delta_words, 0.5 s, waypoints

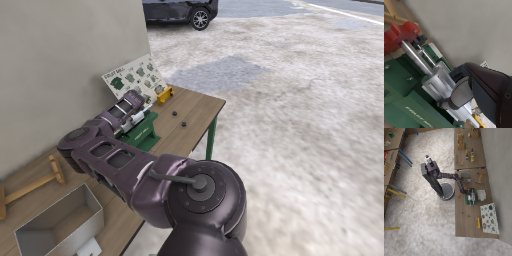R -300 498 557, 2 98 20, -89 -8 45, 44, tips 11 10 104, 18 67 105, 3 67 106, -10 71 103, -23 61 92. Base. Head -76 44. Camera 685, 0 69 72, 100 0 0

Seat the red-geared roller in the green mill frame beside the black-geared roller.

R right 7 down 11 near 3 tipnear 1 cw 1 tipright 6 close 15t501530493i499484498m500488497r500496500l500501500
